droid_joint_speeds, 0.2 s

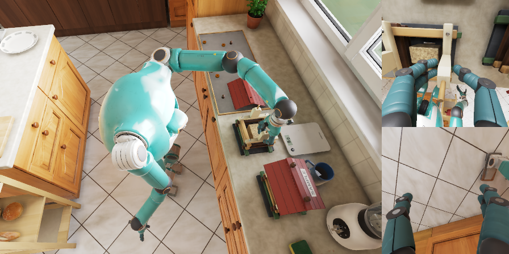R joints 34 1 143 67 164 53 -35, 2 -435 414, 1 0 -100, 0 100 0, 126, tips 0 -75 146, 12 74 147, -12 74 147. L joints 115 25 -83 55 -75 95 -18, 554 0 1039, -2 6 -100, 32 -95 -7, 29, tips 0 24 145, 12 -23 147, -12 -23 146. Torso joints 466. Base. Camera 307 -484 1866, -9 49 -86, 98 18 0

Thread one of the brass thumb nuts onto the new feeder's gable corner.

[0.00, 0.00, 0.00, 0.00, 0.00, 0.00, 0.00, 0.00, 0.000, 0.000, 0.000, 0.000, 0.000, 0.000, 0.000, 0.000, 0.000, 0.18, -0.02, 0.07, -0.19, 0.08, 0.21, -0.10, 0.77, 0.000, 0.000, 0.000, 0.000, 0.000, 0.000, 0.000, 0.000, 0.000, 0.000, 0.000, 0.000, 0.00]
